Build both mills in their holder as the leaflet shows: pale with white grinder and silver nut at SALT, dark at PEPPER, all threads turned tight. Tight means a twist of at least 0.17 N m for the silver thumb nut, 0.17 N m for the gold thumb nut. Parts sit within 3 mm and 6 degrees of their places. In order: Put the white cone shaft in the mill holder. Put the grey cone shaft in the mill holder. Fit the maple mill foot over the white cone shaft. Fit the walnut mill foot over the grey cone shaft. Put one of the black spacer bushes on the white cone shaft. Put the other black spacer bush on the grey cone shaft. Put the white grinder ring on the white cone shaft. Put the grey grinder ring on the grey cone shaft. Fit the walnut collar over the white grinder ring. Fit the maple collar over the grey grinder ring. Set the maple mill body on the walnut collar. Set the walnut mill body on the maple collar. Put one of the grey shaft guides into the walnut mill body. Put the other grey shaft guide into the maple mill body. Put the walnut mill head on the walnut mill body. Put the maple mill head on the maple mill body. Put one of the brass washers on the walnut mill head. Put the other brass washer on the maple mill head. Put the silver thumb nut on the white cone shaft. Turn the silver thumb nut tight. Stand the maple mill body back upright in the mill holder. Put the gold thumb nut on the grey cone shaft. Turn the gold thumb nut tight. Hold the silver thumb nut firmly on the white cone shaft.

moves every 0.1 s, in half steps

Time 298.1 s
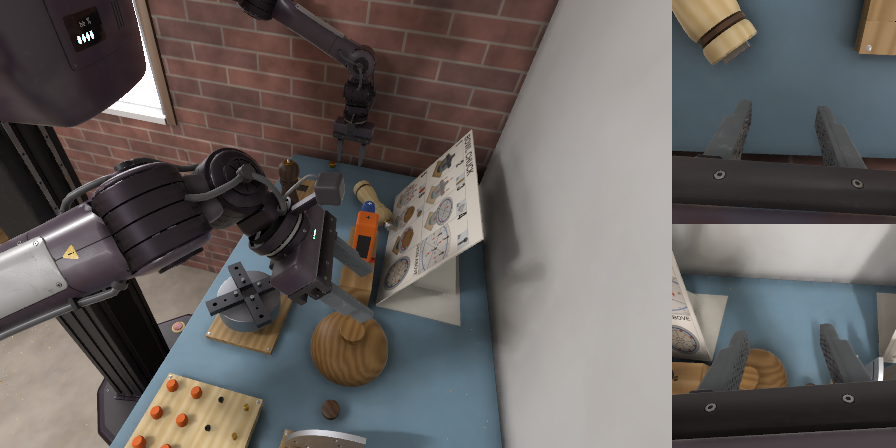C542 R519590320574567496494500400060e404574282 L524647485500600500401500517054e459542494

L497500500500398500500
L496498498500422500500
L496498498500464500500
L497498500
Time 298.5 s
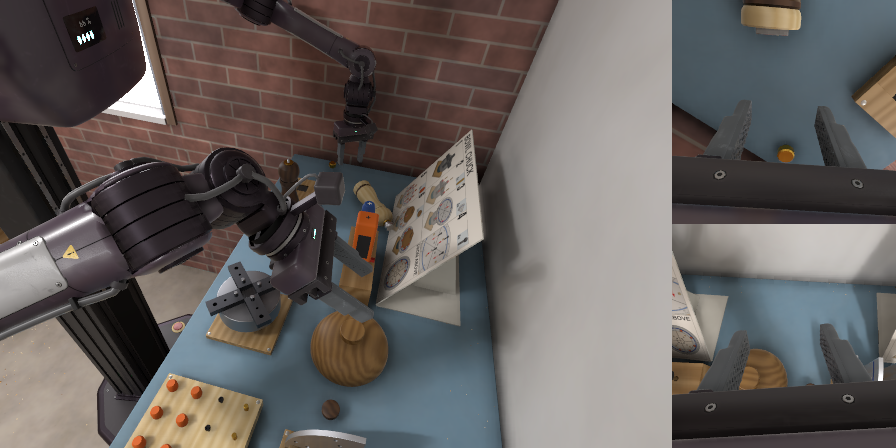C542 R519590320574567496494500400060e404574282 L524647485500600500408500462054e457545494

hold
hold
L504498482505500496500
L515500463508498494500
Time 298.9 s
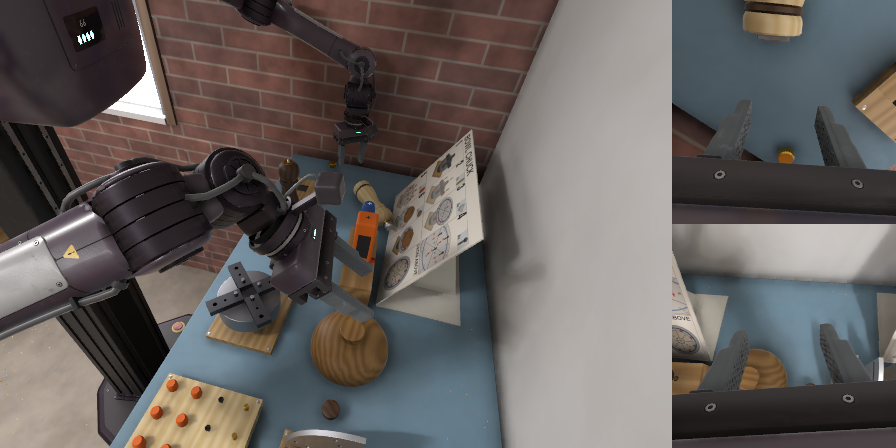C542 R519590320574567496494500400060e404574282 L525647483501600502408502462054e458545493

L525502440512498493500
L532504424515498491500
L535504417517498489500
L535504417517498489500
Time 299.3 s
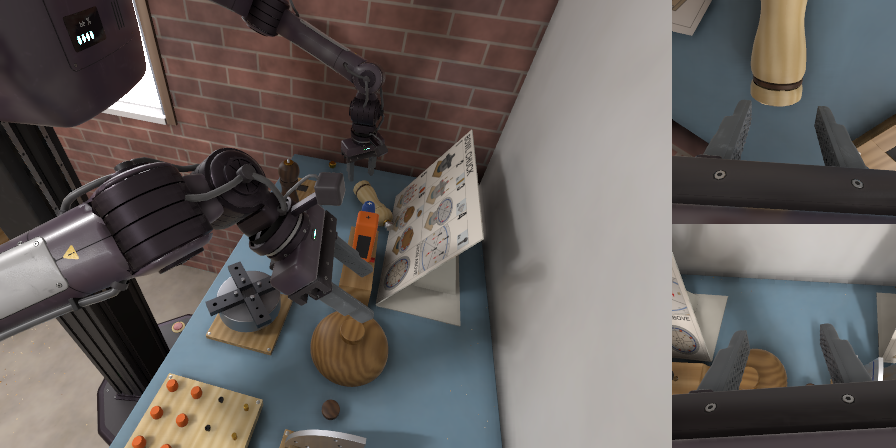C542 R519590320574567496494500400060e404574282 L532648466508599514409513461054e463548485

L535504417517498489500
L533502421517500489500
L526500439514500492500e533504434
L517500459508500494500
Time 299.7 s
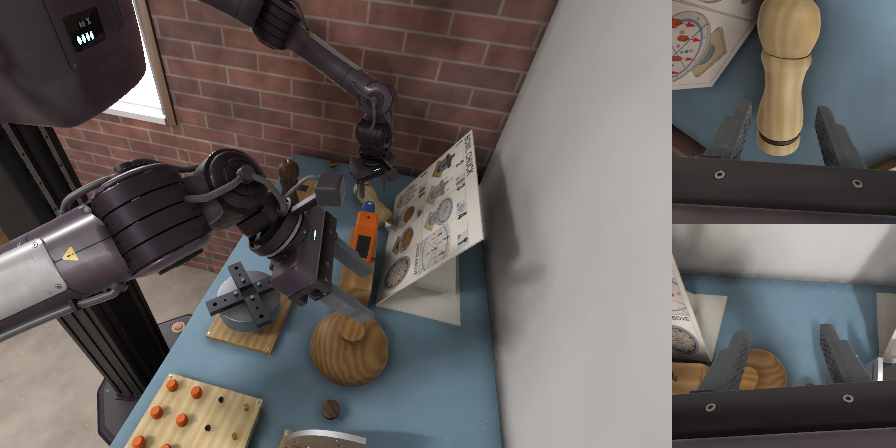C542 R519590319574567496494500400060e404574282 L539649451514596525410523462054e471551471

L507500479
L499500496502500499500
L497498502
hold
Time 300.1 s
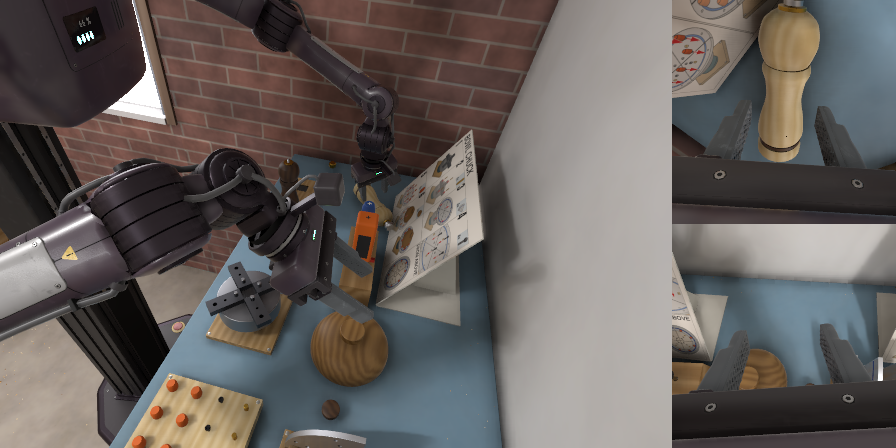C542 R519590320574567496494500400060e404574282 L540649450515595526411524463054e472551468

hold
hold
L498510504
L502524509
L503538513
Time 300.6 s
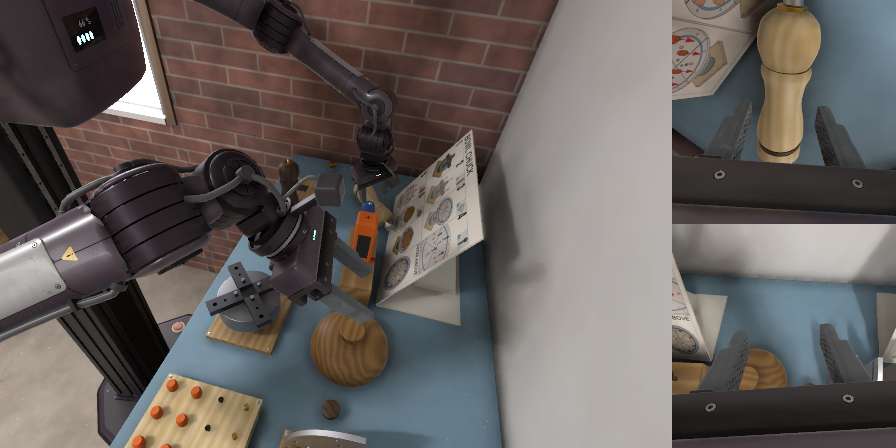C542 R519590319574567496494500400060e404574282 L540652450515595526410524463054e472552467

L504544515
L501538512
L502528509
L501520507
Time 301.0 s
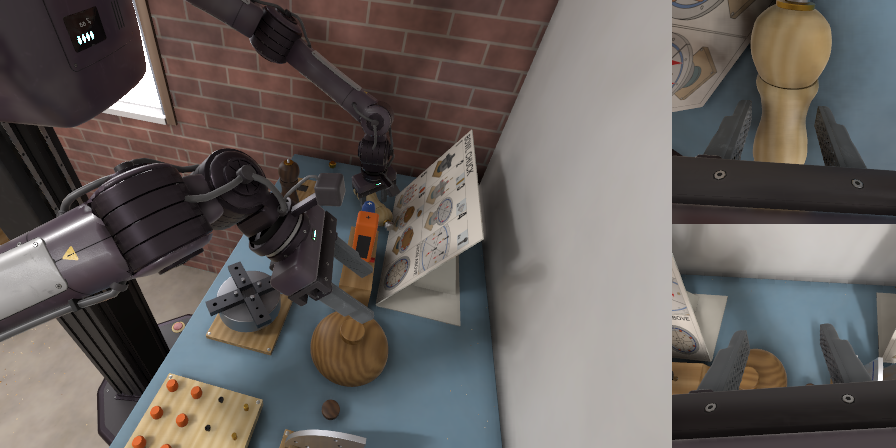C542 R519590320574567496494500400060e404574282 L542661453515595526410524463054e472555461

L499514506
L498508504
hold
hold
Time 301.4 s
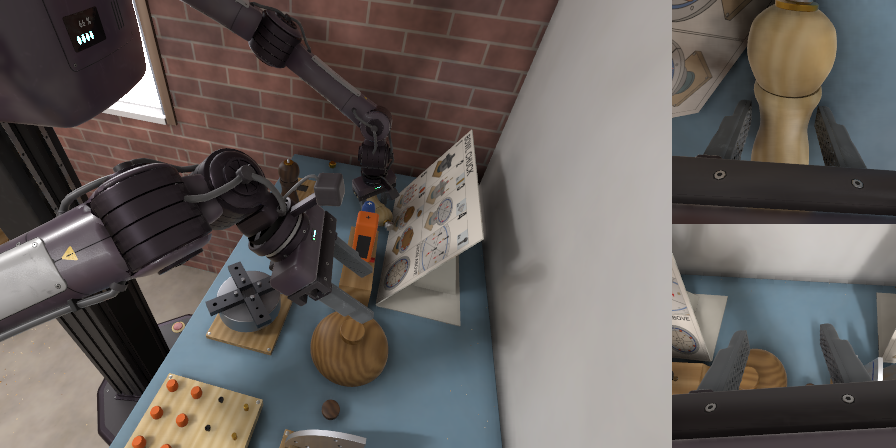C542 R519590320574567496494500400060e404574282 L542664454515595526410524463054e472556459

L496496501500500500460
L496496501500500500460
L497496502500500500460
hold
L497498500
L497498500499500498460
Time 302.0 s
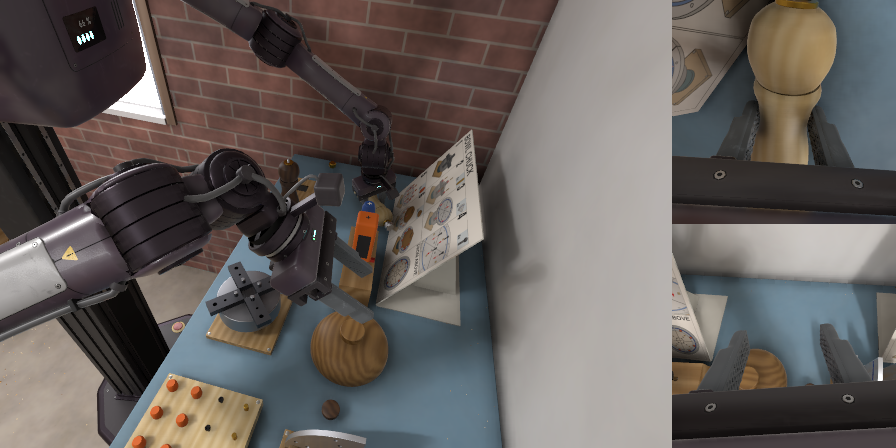C542 R519590320574567496494500400060e404574282 L542663454515595526410524463041e472556459

hold
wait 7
L496500501
hold
hold
